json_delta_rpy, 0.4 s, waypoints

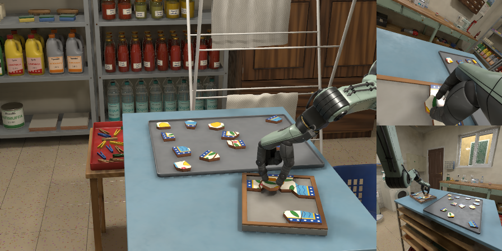R 363 480 67, 2 8 -100, 98 -17 1, 10, tips 19 35 149, 21 76 151, 9 53 76, -14 51 67. Base. Camera 53 1732 758, 38 -84 -39, -91 -41 1

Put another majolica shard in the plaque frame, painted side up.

{"arm": {"position": {"x": 1.0, "y": -1.1, "z": -9.0}, "rotation": {"roll": 2.6, "pitch": -0.3, "yaw": -0.3}, "grip": 0.00, "thumb": {"thumb_x": 2.0, "thumb_y": 18.9, "thumb_z": -5.6}, "index": {"index_x": 2.8, "index_y": -19.0, "index_z": -6.2}, "middle": {"middle_x": 0.0, "middle_y": 0.0, "middle_z": -0.1}, "ring": {"ring_x": 0.0, "ring_y": 0.0, "ring_z": -0.1}}}
